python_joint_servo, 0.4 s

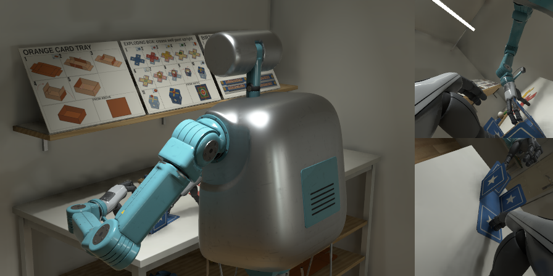R joints 87 48 -110 110 66 -29 -9, 452 -137 5, 17 -6 -98, 24 97 -2, 96, tips 14 -27 114, 20 121 114, 4 122 115. L joints 21 44 -28 98 137 -53 -94, 431 119 99, 16 -79 -59, -11 58 -81, 70, tips 15 -4 124, 21 -89 126, 4 -89 125. Torso joints 280. Base. Camera -867 1321 740, 62 -75 -24, -77 -64 1
right.servo_j([1.513, 0.846, -1.926, 1.915, 1.160, -0.505, -0.166])
right.gripper.move(0.096)
right.move_thumb(0.014, -0.027, 0.114)
right.move_index(0.020, 0.121, 0.114)
right.move_middle(0.004, 0.122, 0.115)
left.servo_j([0.358, 0.763, -0.496, 1.706, 2.393, -0.923, -1.643])
left.gripper.move(0.070)
left.move_thumb(0.015, -0.004, 0.124)
left.move_index(0.021, -0.089, 0.126)
left.move_middle(0.004, -0.089, 0.125)
torso.move(0.280)
base.move(0.000, 0.000, 0.000)

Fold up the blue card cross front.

right.servo_j([1.513, 0.831, -1.930, 1.906, 1.156, -0.528, -0.157])
right.move_thumb(0.016, -0.028, 0.113)
right.move_index(0.022, 0.122, 0.114)
right.move_middle(0.005, 0.122, 0.116)
left.servo_j([0.546, 0.820, -0.680, 1.818, 2.186, -0.758, -1.317])
left.move_thumb(0.015, -0.004, 0.125)
left.move_middle(0.004, -0.090, 0.125)
